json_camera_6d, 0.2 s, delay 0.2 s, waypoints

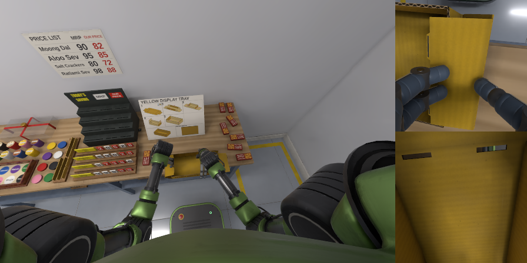R 22 206 940, -14 53 83, 11 85 -52, 126, tips 0 -92 135, 12 89 136, -12 91 135. L -187 209 898, 21 50 84, -97 19 12, 26, tips 0 22 145, 12 -20 146, -12 -21 146. Base. Camera 946, 0 -53 -85
{"right": {"position": [0.022, 0.206, 0.940], "rotation": [0.984, -0.017, 0.175, 0.108, 0.845, -0.523], "gripper": 0.126, "thumb": [0.000, -0.092, 0.135], "index": [0.012, 0.089, 0.136], "middle": [-0.012, 0.091, 0.135]}, "left": {"position": [-0.187, 0.209, 0.898], "rotation": [0.101, 0.846, -0.523, -0.973, 0.193, 0.123], "gripper": 0.026, "thumb": [0.000, 0.022, 0.145], "index": [0.012, -0.020, 0.146], "middle": [-0.012, -0.021, 0.146]}, "base": [0.000, 0.000, 0.000]}

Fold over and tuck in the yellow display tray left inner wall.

{"right": {"position": [0.021, 0.206, 0.941], "rotation": [0.984, -0.017, 0.177, 0.108, 0.846, -0.522], "gripper": 0.126, "thumb": [0.000, -0.090, 0.135], "index": [0.012, 0.090, 0.135], "middle": [-0.012, 0.090, 0.136]}, "left": {"position": [-0.187, 0.216, 0.910], "rotation": [0.104, 0.848, -0.519, -0.975, 0.191, 0.115], "gripper": 0.022, "thumb": [0.000, 0.018, 0.145], "index": [0.012, -0.018, 0.146], "middle": [-0.012, -0.019, 0.146]}, "base": [-0.001, 0.000, 0.000]}
